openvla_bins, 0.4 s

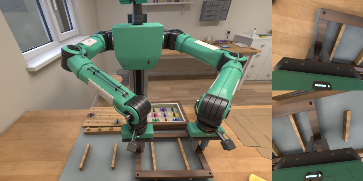R 8 235 521, 3 84 54, -100 2 2, 21. L 248 227 516, 3 84 54, -100 3 1, 21. Base. Camera 528, -3 -85 -53

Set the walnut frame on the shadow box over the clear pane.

128 118 123 128 128 128 0 128 118 123 128 128 128 0 128 128 128
